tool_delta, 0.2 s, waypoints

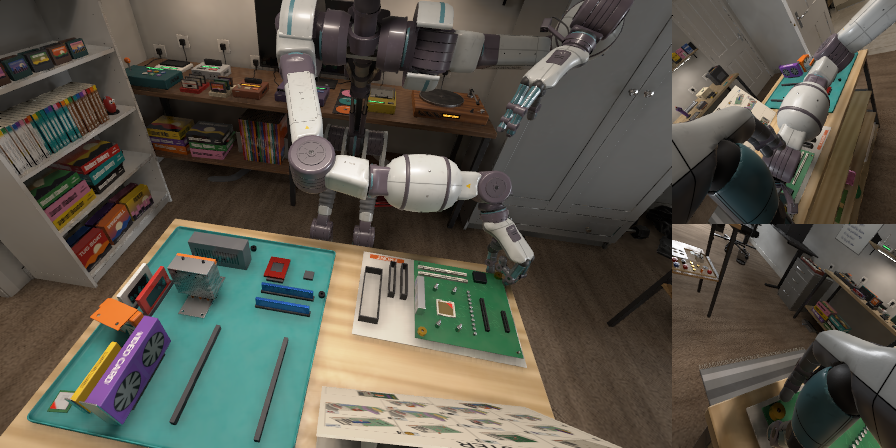R 490 651 545, 2 100 -4, 51 -5 -86, 15, tips 22 32 153, 23 82 155, 9 54 87. L 484 308 761, 0 100 0, 75 0 66, 119, tips 21 12 152, 34 -127 155, 9 -129 155. Base. Camera 694, 4 67 74, 100 -7 0

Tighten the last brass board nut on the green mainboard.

R503500500499501491503t500498500i500499500m500500505 L500500500500500500500t501500500i500498500m500499500 B500500500
